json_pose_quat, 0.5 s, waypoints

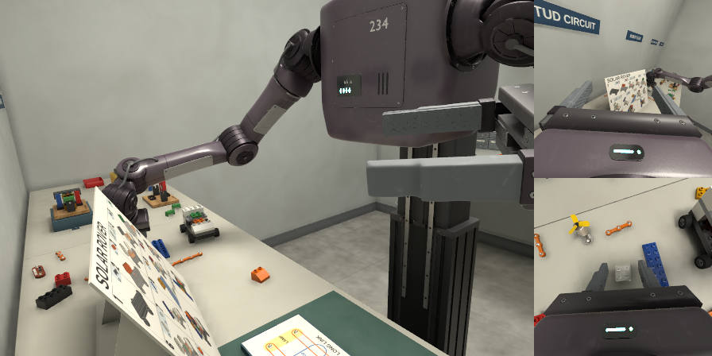R 483 -530 849, -16 -63 -76, -97 24 0, 54. L 415 275 1189, 55 -83 -7, -81 -56 16, 110. Base. Camera 625 431 1233, -52 -82 -25, -84 55 -6
{"right": {"position": [0.483, -0.530, 0.849], "rotation": [0.274, 0.577, -0.739, 0.212], "gripper": 0.054}, "left": {"position": [0.415, 0.275, 1.189], "rotation": [0.369, 0.671, -0.292, 0.574], "gripper": 0.110}, "base": [0.000, 0.000, 0.000]}

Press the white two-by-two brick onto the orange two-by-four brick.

{"right": {"position": [0.483, -0.530, 0.826], "rotation": [0.273, 0.568, -0.748, 0.208]}}
